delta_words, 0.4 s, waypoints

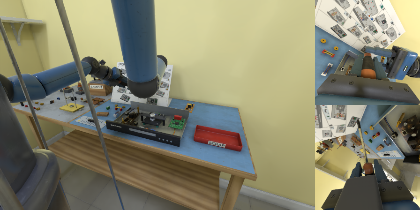R -159 251 797, -78 59 20, 28 62 -73, 38. L -175 236 777, 50 55 67, 81 -56 -15, 30. Base. Camera 436, 0 43 90, 100 -1 0

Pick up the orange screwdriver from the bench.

R right 3 up 3 near 1 tipaway 0 open 13 L up 1 tipaway 0 close 30 B500500500
